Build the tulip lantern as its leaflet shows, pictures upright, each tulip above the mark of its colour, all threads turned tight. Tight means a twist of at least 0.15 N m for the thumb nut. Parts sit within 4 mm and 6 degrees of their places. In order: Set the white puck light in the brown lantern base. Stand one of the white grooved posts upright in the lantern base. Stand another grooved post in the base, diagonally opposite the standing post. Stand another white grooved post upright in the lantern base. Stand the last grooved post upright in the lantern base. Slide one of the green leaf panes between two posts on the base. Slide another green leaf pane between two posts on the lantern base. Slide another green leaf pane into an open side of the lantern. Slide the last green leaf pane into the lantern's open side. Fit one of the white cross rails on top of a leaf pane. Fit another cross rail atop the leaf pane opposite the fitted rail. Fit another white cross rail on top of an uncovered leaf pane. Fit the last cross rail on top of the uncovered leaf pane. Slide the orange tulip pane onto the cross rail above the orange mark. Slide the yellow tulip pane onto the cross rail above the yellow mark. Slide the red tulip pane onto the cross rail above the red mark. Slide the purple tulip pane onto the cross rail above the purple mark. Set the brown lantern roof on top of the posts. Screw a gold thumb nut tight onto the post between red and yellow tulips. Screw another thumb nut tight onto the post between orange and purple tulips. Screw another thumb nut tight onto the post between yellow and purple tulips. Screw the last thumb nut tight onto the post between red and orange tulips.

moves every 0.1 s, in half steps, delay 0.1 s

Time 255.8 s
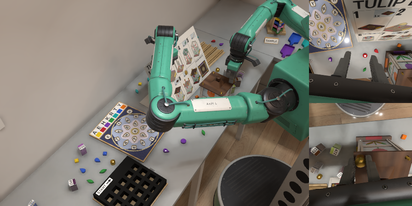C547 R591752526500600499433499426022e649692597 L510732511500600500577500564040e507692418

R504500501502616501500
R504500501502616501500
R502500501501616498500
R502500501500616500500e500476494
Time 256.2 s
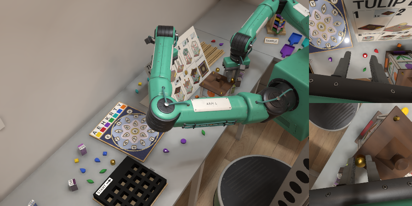C547 R591752526499600500400499505022e650688597 L510732511500600500577500564040e507692418

R504500501500616500500
R504500499502616501500
R504500501502616501500
R502500501500616500500
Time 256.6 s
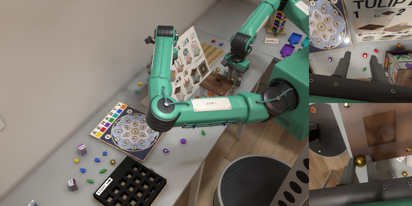C547 R591752526499600500440499580022e650682596 L510732511500600500577500564040e507691418

R502500501500616500500e499470487
R502500501502616499500
R504502501502616501500
R504502501502616501500
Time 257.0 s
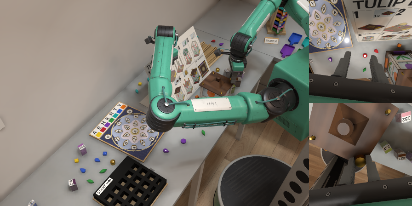C547 R591752526499600500523500597022e651676593 L510732511500600500577500564040e507692418

R504502501502616499500
R504502501502614499500
R504502501502614499500
R504502501502616499500e498460477
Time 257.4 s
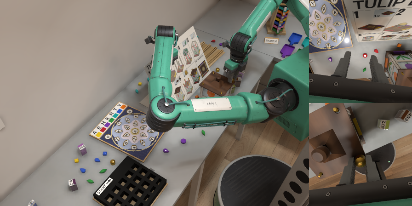C547 R591752526499600500589501545022e651669590 L510732511500600500577500564040e507691419

R504502501502614499500
R504502501502600499500
R504502501502576501510
R504502501500514500509
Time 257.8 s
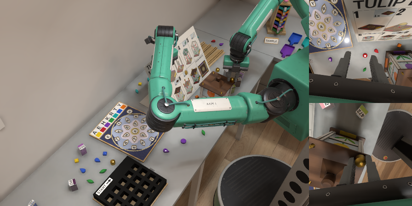C547 R591752526500600500597500475022e651663587 L510732511500600500577500564040e507692419

R502500501500450500500
R502498499500410500500
R503498497500392500500
R502498499500384500500
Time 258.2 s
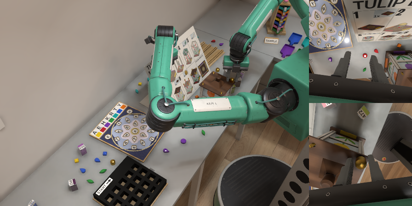C547 R591752526500600501600500509031e651667589 L510732511500600500577500564040e507692419

R502498499500384500500
R502498499500384500500
R502498499498384499500
R502498499498384499500e499530512
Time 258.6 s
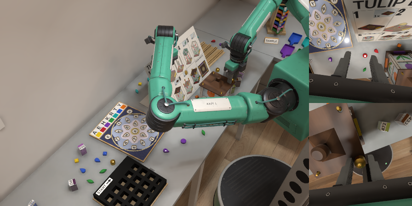C547 R591752526500600501557499582031e650676593 L510732511500600500577500564040e507692418

R502500501499386502500
R502498499499384502500
R502498499500384500500
R502498499498384499500
